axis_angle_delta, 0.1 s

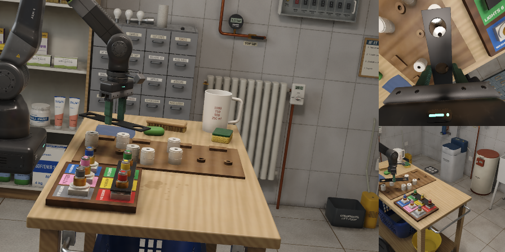R 402 -60 971, 0 0 -100, -55 -84 0, 51. Base. Camera 502 -1957 1447, 7 97 -24, 99 -4 10

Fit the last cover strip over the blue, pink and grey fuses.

position: -0.8 -4.8 0.0; rotation: -0.05 0.00 -1.00 9.0; gripper: 4.1
